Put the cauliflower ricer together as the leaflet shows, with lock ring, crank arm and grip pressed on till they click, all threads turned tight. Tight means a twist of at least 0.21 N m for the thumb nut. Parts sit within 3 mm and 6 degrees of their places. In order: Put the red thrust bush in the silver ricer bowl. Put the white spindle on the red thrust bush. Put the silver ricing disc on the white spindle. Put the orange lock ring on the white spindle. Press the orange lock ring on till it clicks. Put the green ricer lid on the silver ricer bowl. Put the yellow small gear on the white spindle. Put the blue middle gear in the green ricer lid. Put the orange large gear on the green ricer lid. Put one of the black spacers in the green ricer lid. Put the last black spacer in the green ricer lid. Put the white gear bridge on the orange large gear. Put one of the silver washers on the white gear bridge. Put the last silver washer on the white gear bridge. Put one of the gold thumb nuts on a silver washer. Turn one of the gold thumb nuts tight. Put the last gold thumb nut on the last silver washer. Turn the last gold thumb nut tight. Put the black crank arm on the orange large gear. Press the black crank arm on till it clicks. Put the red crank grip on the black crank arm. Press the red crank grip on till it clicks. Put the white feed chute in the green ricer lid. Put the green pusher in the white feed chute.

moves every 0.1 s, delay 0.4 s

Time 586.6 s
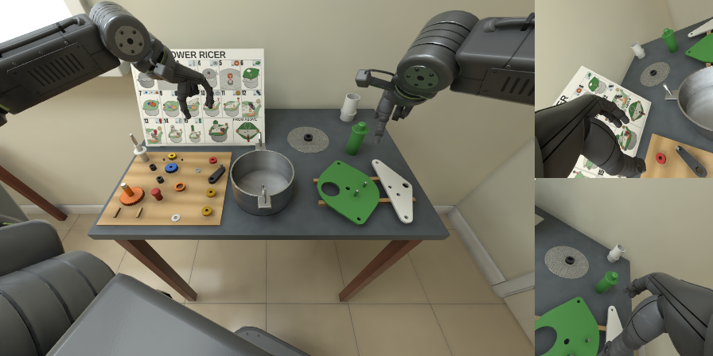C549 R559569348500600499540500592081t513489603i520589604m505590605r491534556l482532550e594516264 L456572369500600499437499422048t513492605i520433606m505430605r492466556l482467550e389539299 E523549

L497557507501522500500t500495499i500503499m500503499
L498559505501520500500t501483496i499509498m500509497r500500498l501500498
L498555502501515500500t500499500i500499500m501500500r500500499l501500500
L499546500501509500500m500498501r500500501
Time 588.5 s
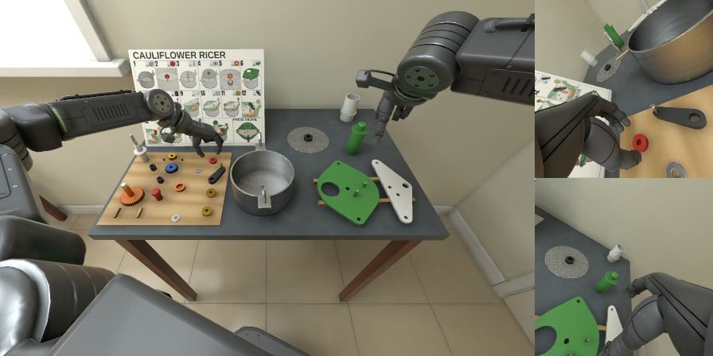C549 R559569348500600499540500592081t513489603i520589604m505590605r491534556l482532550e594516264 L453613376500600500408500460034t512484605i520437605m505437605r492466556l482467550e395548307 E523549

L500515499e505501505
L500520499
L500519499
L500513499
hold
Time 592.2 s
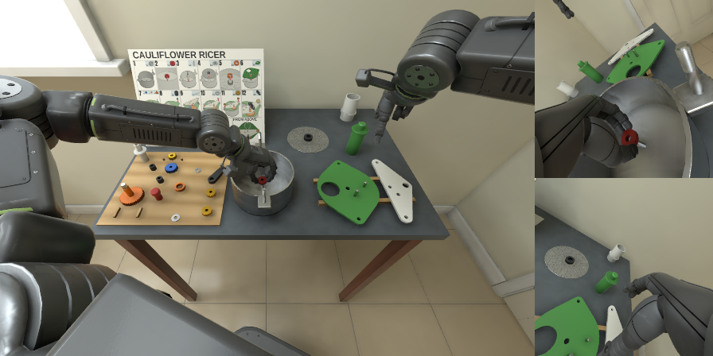C549 R559569348500600499540500592081t513489603i520589604m505590605r491534556l482532550e594516264 L494610346500600500408500462019t512476604i520444605m506443605r491464547l482465543e405542316 E523549

L502504499502500496500
L502507499
L501509499t502490498i499505499m499506498
L500510499501500499500
L501511499
L501513499
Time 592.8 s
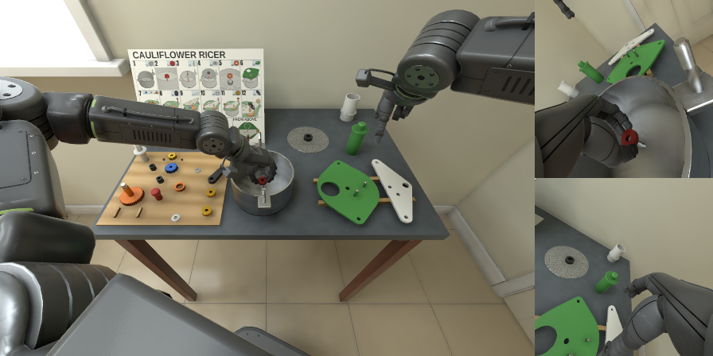C549 R559569348500600499540500592081t513489603i520589604m505590605r491534556l482532550e594516264 L494611346502600501408502462019t512476604i520444605m506443605r491464547l482465543e404543315 E523549

L501515499t500489497
L501515499
L501513499
L500509499
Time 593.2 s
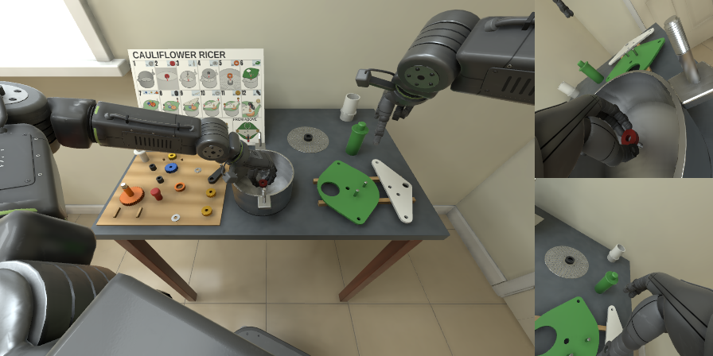C549 R559569348500600499540500592081t513489603i520589604m505590605r491534556l482532550e594516264 L494614346504600502408504462019t513476605i520444605m505444605r491464547l482465543e404545316 E523549

hold
hold
hold
hold
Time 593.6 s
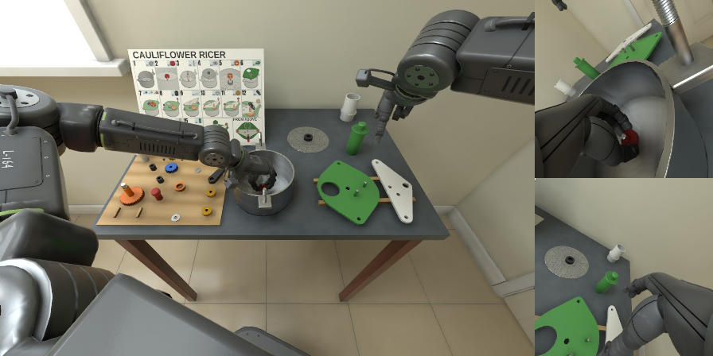C549 R559569348500600499540500592081t513489603i520589604m505590605r491534556l482532550e594516264 L495618346504600502408504462019t513477605i520445605m505444605r491464547l482465543e406546317 E523549

L500500499t500494498i500502499m500502499
Lt500501500i500501500m500501500
Li500499500m500499500
Lt500502500i500499500m500499500
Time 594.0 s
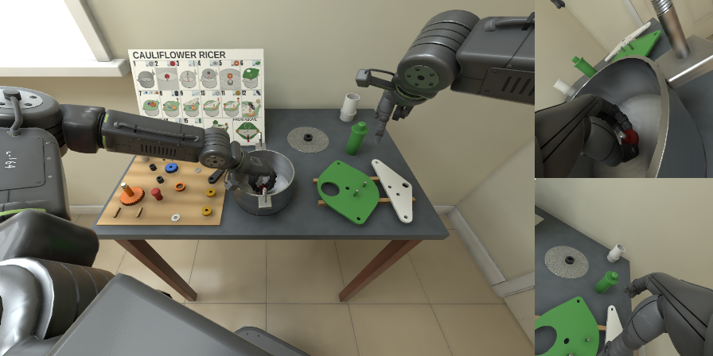C549 R559569348500600500540500592081t513489603i520589604m505590605r491534556l482532550e594516264 L494619346504600502408504462019t513476605i520444605m505444605r491464547l482465543e406547317 E523549

Lt500502500i500498500m500498500
L500498499t500503500i500497500m500497500
L500488499t500510500i500493500m500493500r500501503l500500501
L499475499500499500500t500511500l500502505
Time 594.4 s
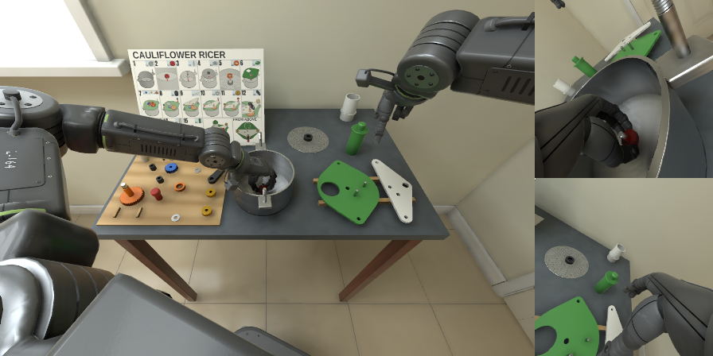C549 R559569348500600499540500592081t513489603i520589604m505590605r491534556l482532550e593516264 L494619346504600502408504462022t513477604i520443605m505443605r491464547l482465543e406547317 E523549

L494459500500497500500t500506500r500501506l500501504
L487447502500495500500t500501500r500500504l500501502
L476442506500493500500r500500502l501501502
L466443509500492501500t500496500i500503500m501503500r500501503l501501503
